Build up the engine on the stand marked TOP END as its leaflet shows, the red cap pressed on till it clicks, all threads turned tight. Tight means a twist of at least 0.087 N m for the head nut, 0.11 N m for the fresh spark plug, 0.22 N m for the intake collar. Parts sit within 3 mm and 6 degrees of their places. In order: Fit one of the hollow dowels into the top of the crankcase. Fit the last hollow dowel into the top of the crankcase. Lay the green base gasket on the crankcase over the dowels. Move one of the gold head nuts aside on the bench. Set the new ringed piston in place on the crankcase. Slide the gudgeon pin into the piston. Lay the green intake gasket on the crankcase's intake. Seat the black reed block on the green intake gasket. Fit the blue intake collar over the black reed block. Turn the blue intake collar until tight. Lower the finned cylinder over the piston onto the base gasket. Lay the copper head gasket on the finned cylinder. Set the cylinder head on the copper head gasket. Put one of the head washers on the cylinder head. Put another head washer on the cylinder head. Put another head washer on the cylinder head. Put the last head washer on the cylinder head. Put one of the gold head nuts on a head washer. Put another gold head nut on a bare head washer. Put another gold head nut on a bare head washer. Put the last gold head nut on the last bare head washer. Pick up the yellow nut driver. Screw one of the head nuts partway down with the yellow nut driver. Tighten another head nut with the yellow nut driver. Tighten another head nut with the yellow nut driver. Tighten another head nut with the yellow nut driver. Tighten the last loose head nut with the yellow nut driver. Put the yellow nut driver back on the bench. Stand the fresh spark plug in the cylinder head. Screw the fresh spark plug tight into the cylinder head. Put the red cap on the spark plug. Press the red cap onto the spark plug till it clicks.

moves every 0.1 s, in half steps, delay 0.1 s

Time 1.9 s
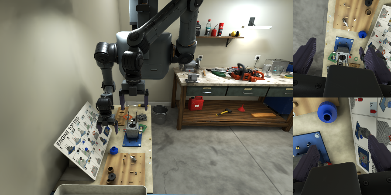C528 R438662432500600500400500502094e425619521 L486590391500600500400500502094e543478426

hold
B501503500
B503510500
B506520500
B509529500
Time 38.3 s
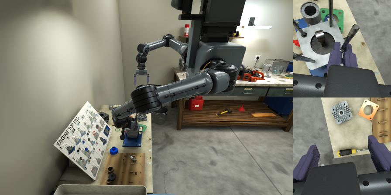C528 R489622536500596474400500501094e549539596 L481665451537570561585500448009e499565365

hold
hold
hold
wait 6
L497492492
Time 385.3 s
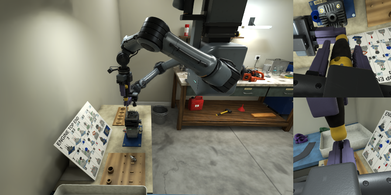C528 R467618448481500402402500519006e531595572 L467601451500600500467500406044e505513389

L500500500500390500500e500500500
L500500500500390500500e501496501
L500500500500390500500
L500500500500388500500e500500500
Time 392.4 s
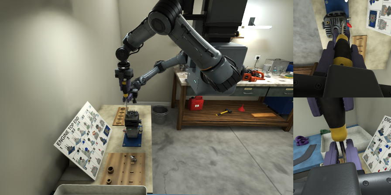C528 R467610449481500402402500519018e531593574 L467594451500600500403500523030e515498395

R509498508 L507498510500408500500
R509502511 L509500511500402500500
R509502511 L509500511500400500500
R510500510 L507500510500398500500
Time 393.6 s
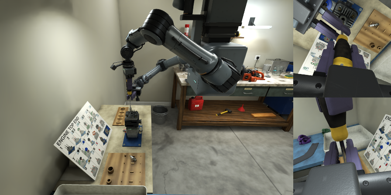C528 R473610455481500402402500519018e537591579 L473594458500600500538500408030e508507393

R510500510 L509500511500400500500e502498507
R507500510 L509500511500398500500e502496507
R507500510 L510500510500398500500e502496507
R510502510 L509500508500400500500e500502506
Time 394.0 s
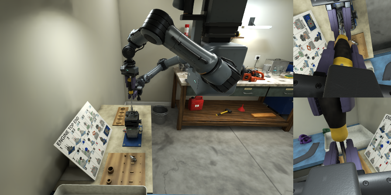C528 R474610457481500402402500519018e539590581 L475594460500600500592500460030e509507395

R510500510 L507500510500400500500e502498507
R507500510 L509500511500398500500e500500506
R506500511 L510498510500398500500e500498506
R509502511 L509500508500398500500e496506504
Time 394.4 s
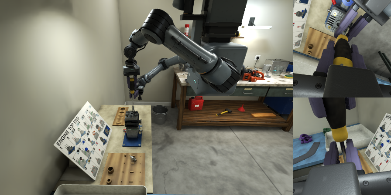C528 R476610459481500402402500519018e541589583 L477594462500600500594500534030e509506396

R510500510 L507500510500402500500e496506504
R509500508 L507500510500412500500e500502506
R507500507 L507500507500424500500e497504503
R504500504 L506500506500446500500e494508500
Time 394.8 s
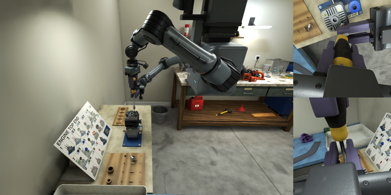C528 R478610462481500402402500519018e543588585 L479594464500600500547500588030e508507397

R502500504 L503500503500466500500e496508499
L500500503500482500500
R500500500
L500498500
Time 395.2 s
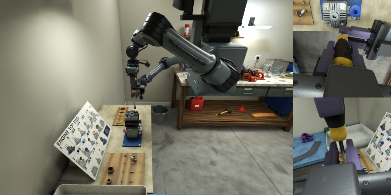C528 R479610462481500402402500519018e544587586 L479594465500600500519500598030e507509398

hold
R500502500500500500503 L500500500
R503506500 L503504506496500502500
R506512500 L507510513492500503500
R507516501 L512514520489500503500
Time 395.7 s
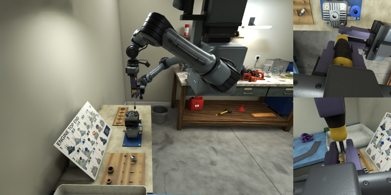C528 R479611462481500402402500519021e544588585 L480594465500600499519502598030e507509399

R507516501 L513516524486500503500e514492560
R507514501 L512516520486500503500e517490558
R506512500 L507512515489500503500
R503518497 L506508514492500503500
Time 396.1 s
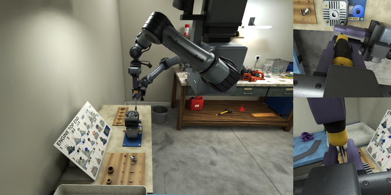C528 R481614463481500402402500519021e545589585 L482598470497599489519512598030e510508410

R500522497 L505506513493500502500
R500516497 L502506507e509498522
L499504501499506499500
L497502494498542493500
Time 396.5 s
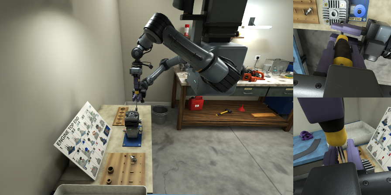C528 R481618462481500402402500519021e544590584 L483600472496599484519517597030e511508417

L498502490497582486500
L498502487495598485500
L498500490495600485500
L497500492494600483500
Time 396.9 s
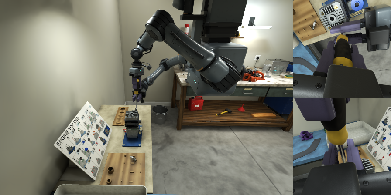C528 R481618462481500402402500519021e544590584 L483600471497599485565514575030e513505416

L498500493493602485500
L500500494491602486500e529474525
L500500497491602486500
L499500499493600485500
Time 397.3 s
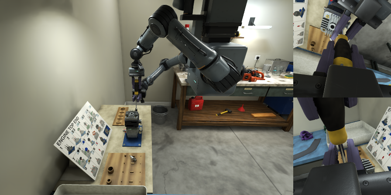C528 R481618462481500402402500519021e544590584 L483600470497599485600504508030e517501417

L500498497493600485500
L500498497494602486500e512494511
L500500497493602485500e500504506
L500500497494600483500e497506506
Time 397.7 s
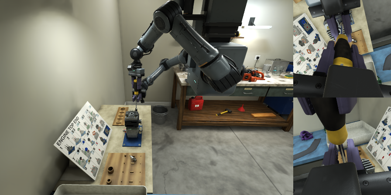C528 R481618462481500402402500519021e544590584 L483600470497599484577493436030e521498420

L500500497494600483500e504498507
L501500499493602482500e504498510
L501500496493602482500e502502507
L503500494493602482500e504498504
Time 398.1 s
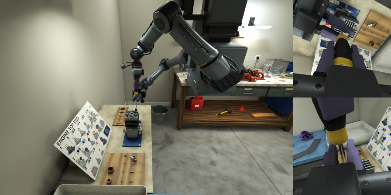C528 R481618462481500402402500519021e544590584 L482600471496599485510485402030e520498420

L503500491495602482500e501498499
L500498489495600482500e506492497
L500498486497600483500e510488493
L498500484500602486500e505490486
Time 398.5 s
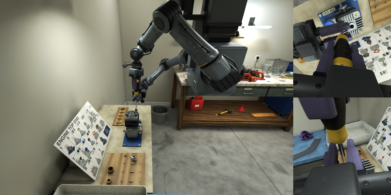C528 R481618462481500402402500519021e544590584 L482600470496599487437488423030e520497417

L498500484501602487500
L497500486500602489500
L497500486503602491500e507490490
L497500489503602494500e505490486
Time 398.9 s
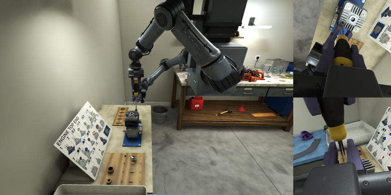C528 R481618462481500402402500519021e544590584 L482600467499600493401498489030e522494413

L497500489504602496500e508488488
L497502492506604497500e505492486
R500500500500500500487 L498502493506604497500e502494486
L500502497504602498500e501496493
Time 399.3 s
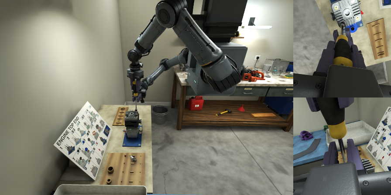C528 R481618462481500402402500519021e544590584 L482600465499600498422500562030e522492409

L500500500501602499500
L501500501499602499500
L501500501500596500500
L500500500499560499500
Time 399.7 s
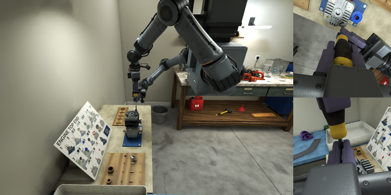C528 R481618462481500402402500519007e544590584 L482601465499600500488500599030e525490410

L500500500499520499500
R501500499500500500497
hold
L500500500500500500514
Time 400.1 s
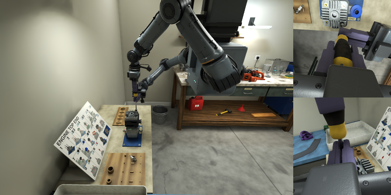C528 R481618462480500402402500520006e544590585 L482601465499600500514500599030e526489412

hold
hold
hold
hold
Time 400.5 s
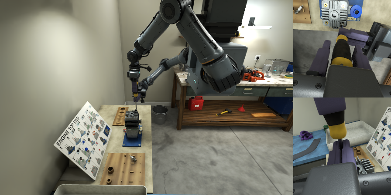C528 R481618462480500402402500520006e544590585 L482601465499600500514500599044e527489412

hold
L501500499500496500500
L501500499500478500500
L500500500500452500500
L500500500501424499500
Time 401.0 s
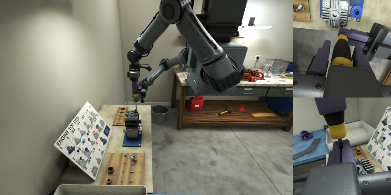C528 R481618462480501402402500520006e544590584 L482601465499600500507500600044e526490411

L500500500501402499500
L500500500500392500500
L500500500500390500500
L500500500500388500500
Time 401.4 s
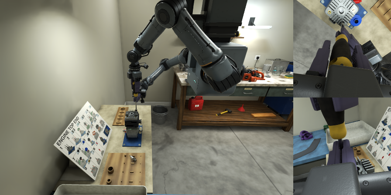C528 R481618462480500402402500520006e544590584 L482601465500600500443500582044e521493407

L500500500500390500500
L500500500500390500500
L500500500500390500500
L500500500500390500500
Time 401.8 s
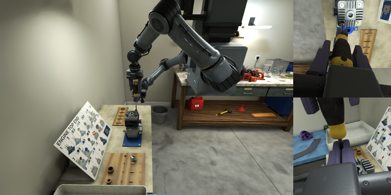C528 R481618462480500402402500520006e544590584 L482601464500600500401500512044e515498402

L501500501500390500500e481522491
L500500500500390500500
L500500500500390500500
L500502500500390500500
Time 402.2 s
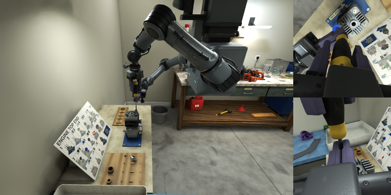C528 R481618462480500402402500520006e544590584 L482601465500600500425500434044e511504399

L500500500500390500500e486522492
L500500500500390500500
L500500500500390500500
L500500500500390500500e493512499
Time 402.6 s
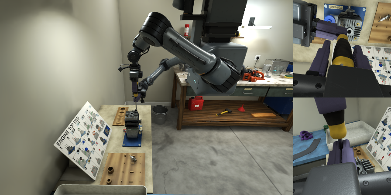C528 R481618462480500402402500520006e544590584 L482601465500600500499500400044e507509397

L500500500500390500500e499502501
L501500501500390500500e500498503
L500500500500388500500e500500503
L500500500500390500500e504494501
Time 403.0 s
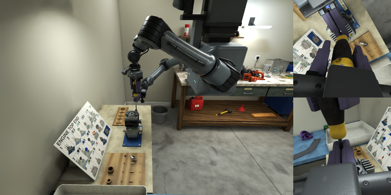C528 R481618462480500402402500520006e544590584 L482601465500600500573500432044e506511396

L500500500500390500500e500500500
L500500500500390500500e501498501
L500502500500390500500e499504499
L500500500500390500500e501498499
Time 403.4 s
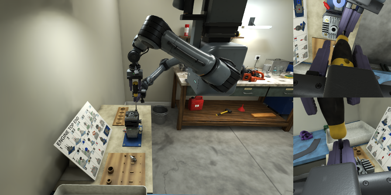C528 R481618462480500402402500520006e544590584 L482601465500600500600500509044e506511397

L500500500500390500500e499502499
L500500500500390500500
L500500500500392500500e493512496
L500500500500412500500e501498499
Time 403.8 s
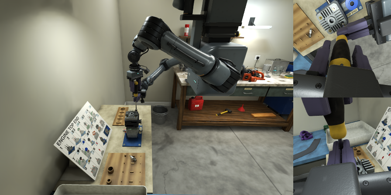C528 R481618462480500402402500520006e544590584 L482601465500600500560500580044e505513396

L501500501501438501495e487526493
L501500501500468500500e480538489
L499500499500488500495
L499500499500498500500
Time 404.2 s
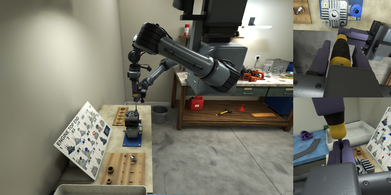C528 R481618462480500402402500520006e544590584 L482601465500600500516500599044e503517395

L501502499500500500495
L500500500
L500500500500502500495
hold
